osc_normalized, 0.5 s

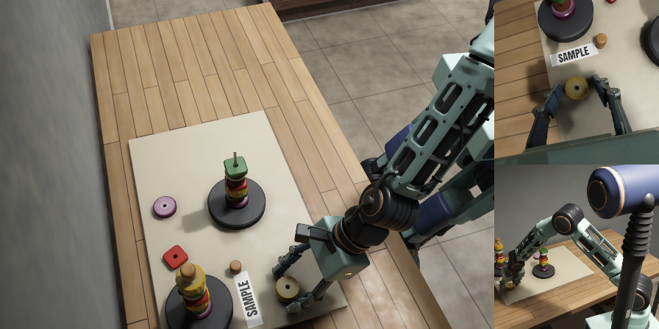R 548 381 40, 49 8 -87, 18 -98 1, 66. Base. Camera 660 650 844, -6 -57 -82, -99 11 0

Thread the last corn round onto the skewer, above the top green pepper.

[0.004, -0.001, -0.003, 0.000, 0.000, 0.000, 0.37, 0.000, 0.000, 0.000]
